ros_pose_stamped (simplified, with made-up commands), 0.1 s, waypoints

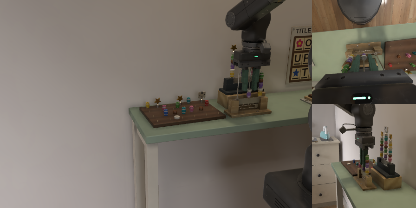R 452 42 934, 0 0 -100, -6 100 0, 24. Camera -578 574 1262, 93 -19 -33, -21 -98 -1
pose: {position: {x: 0.4516, y: 0.0418, z: 0.9337}, orientation: {x: 0.030, y: -1.000, z: -0.002, w: 0.001}}
gripper: {position: 0.0243}

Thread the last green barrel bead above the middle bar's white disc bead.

pose: {position: {x: 0.4514, y: 0.0417, z: 0.9658}, orientation: {x: 0.024, y: -1.000, z: 0.001, w: -0.002}}
